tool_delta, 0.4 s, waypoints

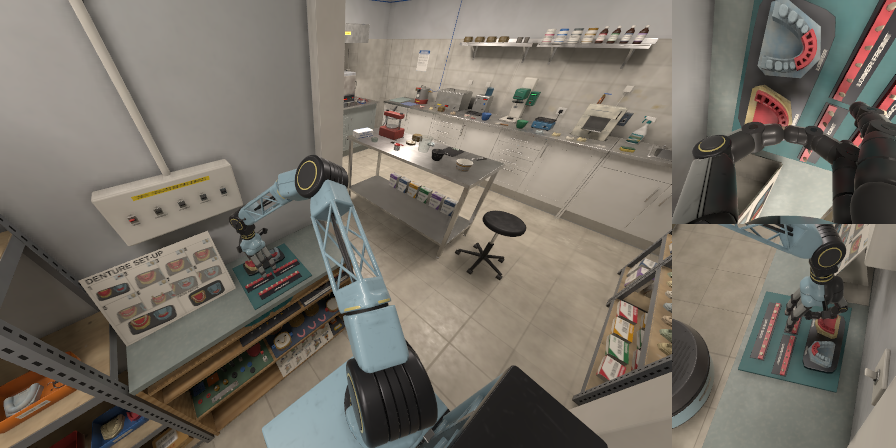R -395 844 735, -5 100 4, 81 6 -58, 0, tips 0 -12 158, 30 94 176, 0 9 159, -30 95 177. Camera 914, 0 64 77, 100 0 0

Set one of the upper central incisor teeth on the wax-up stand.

R500501510t500507495i500500500m500491496r500500500
